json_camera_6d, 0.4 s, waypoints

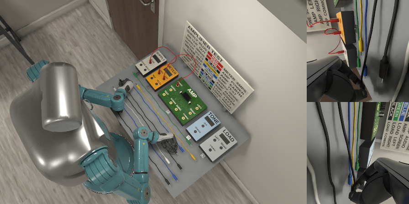R 111 256 1307, 48 82 32, 80 -56 22, 0, tips 15 36 123, 16 58 125, 7 45 63. L -186 -118 1451, -47 -39 80, -81 54 -21, 0, tips 15 -36 124, 16 -58 126, 7 -44 64. Base. Camera 1348, 0 -36 -93
{"right": {"position": [0.111, 0.256, 1.307], "rotation": [-0.359, -0.155, 0.921, 0.801, -0.557, 0.218], "gripper": 0.000, "thumb": [0.015, 0.036, 0.123], "index": [0.016, 0.058, 0.125], "middle": [0.007, 0.045, 0.063]}, "left": {"position": [-0.186, -0.118, 1.451], "rotation": [0.348, 0.747, 0.566, -0.814, 0.541, -0.213], "gripper": 0.000, "thumb": [0.015, -0.036, 0.124], "index": [0.016, -0.058, 0.126], "middle": [0.007, -0.044, 0.064]}, "base": [0.000, 0.000, 0.000]}

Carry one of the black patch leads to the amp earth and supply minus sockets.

{"right": {"position": [0.125, 0.207, 1.257], "rotation": [-0.463, -0.372, 0.805, 0.814, -0.538, 0.219], "gripper": 0.000, "thumb": [0.017, 0.045, 0.121], "index": [0.017, 0.049, 0.122], "middle": [0.007, 0.045, 0.063]}, "left": {"position": [-0.168, -0.154, 1.396], "rotation": [0.494, 0.799, 0.343, -0.777, 0.583, -0.240], "gripper": 0.000, "thumb": [0.016, -0.046, 0.121], "index": [0.018, -0.047, 0.122], "middle": [0.007, -0.045, 0.063]}, "base": [0.000, 0.000, 0.000]}
